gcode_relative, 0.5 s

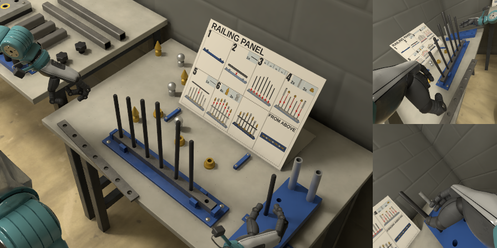R 583 -461 104, 87 49 -9, 49 -87 0, 24, tips 15 27 124, 24 66 126, 7 66 125. L 456 148 171, -15 -21 -97, -82 58 0, 23, tips 17 -20 107, 16 -74 108, 6 -43 74. Base. Camera -44 -760 1117, 51 47 -73, 67 -74 0

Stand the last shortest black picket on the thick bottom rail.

T1 G91 G1 X22.3 Y13.0 Z0.0 A0.0 B0.0 C0.0 S24.2
T2 G91 G1 X0.0 Y0.0 Z0.0 A0.0 B0.0 C0.0 S23.3
